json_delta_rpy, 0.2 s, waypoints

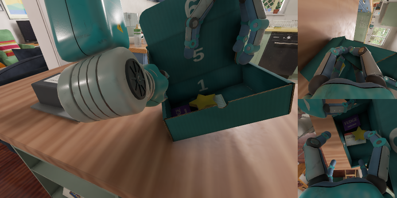R 445 6 1055, 2 0 -100, 68 -74 1, 99, tips 0 -57 123, 57 0 123, 0 56 123, -56 0 123. L 462 118 954, 91 1 -40, 26 75 61, 6, tips 0 10 123, 6 0 122, 0 -10 124, -5 0 122. Base. Head 20 31. Camera 159 30 1105, 80 29 -52, 34 -94 0

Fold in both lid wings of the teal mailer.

{"right": {"position": {"x": -8.0, "y": -2.9, "z": -1.8}, "rotation": {"roll": -0.3, "pitch": 0.4, "yaw": -0.3}, "grip": 0.78, "thumb": {"thumb_x": 0.0, "thumb_y": -0.2, "thumb_z": 0.0}, "index": {"index_x": 6.0, "index_y": 0.0, "index_z": -1.6}, "middle": {"middle_x": 0.0, "middle_y": 0.1, "middle_z": 0.4}, "ring": {"ring_x": 0.3, "ring_y": 0.0, "ring_z": -0.7}}, "left": {"position": {"x": -1.3, "y": -1.0, "z": -5.9}, "rotation": {"roll": 1.9, "pitch": 1.3, "yaw": -0.4}, "grip": 0.00, "thumb": {"thumb_x": 0.0, "thumb_y": -27.7, "thumb_z": -21.7}, "index": {"index_x": -32.6, "index_y": 0.0, "index_z": -31.8}, "middle": {"middle_x": 0.0, "middle_y": 38.3, "middle_z": -35.7}, "ring": {"ring_x": 31.4, "ring_y": 0.0, "ring_z": -30.4}}, "base": {"forward": 0.3, "left": 0.0, "turn_left": 0.0}}
